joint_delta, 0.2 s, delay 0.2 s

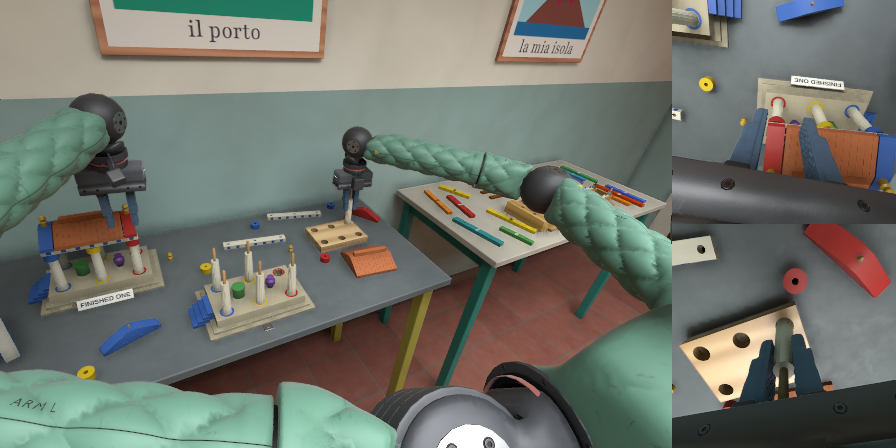R joints 90 11 -89 68 -91 91 -133, 917 98 84, 0 0 -100, 17 -98 0, 17. L joints 124 81 -113 100 96 -98 28, 665 660 211, 0 0 -100, -17 98 0, 32. Torso joints 470. Camera -58 411 651, 82 -23 -53, -21 -97 9

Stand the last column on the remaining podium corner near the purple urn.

R518495510519512519524484
